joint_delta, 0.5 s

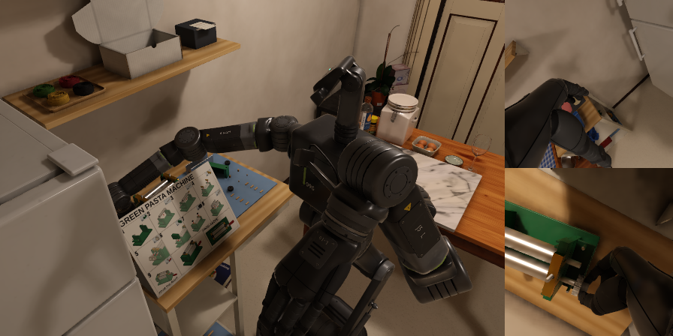R joints 77 47 -101 44 77 -81 -90, 468 -600 95, -13 -85 -52, -18 53 -83, 4, tips 15 34 124, 16 60 125, 7 45 63, -10 43 56, -22 42 51. L joints 114 36 -48 63 63 -114 17, 516 323 621, 0 0 -100, -100 0 0, 96, tips 15 12 123, 21 -106 124, 4 -106 125, -13 -107 122, -28 -104 102. Torso joints 361. Base. Camera 746 514 1090, -50 -62 -61, -77 63 -2

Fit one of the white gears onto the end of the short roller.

R501521500531496500511496t502510497i501491497m500499500r500499500l501499500 B500500500
